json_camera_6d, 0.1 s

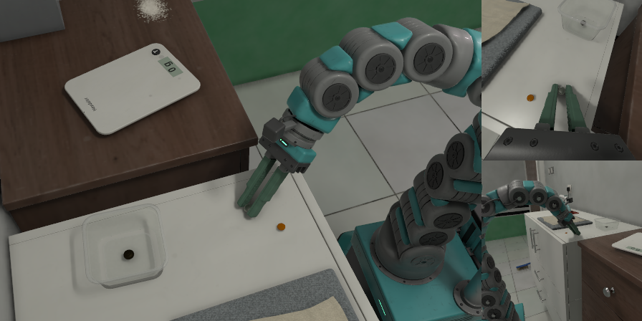R 15 73 879, -50 79 36, -62 -61 49, 15. Camera 1566, 0 -63 -78
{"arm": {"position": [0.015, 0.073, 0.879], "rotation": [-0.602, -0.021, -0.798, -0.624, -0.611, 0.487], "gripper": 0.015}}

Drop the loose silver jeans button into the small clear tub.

{"arm": {"position": [0.014, 0.069, 0.872], "rotation": [-0.602, -0.020, -0.798, -0.624, -0.612, 0.486], "gripper": 0.000}}
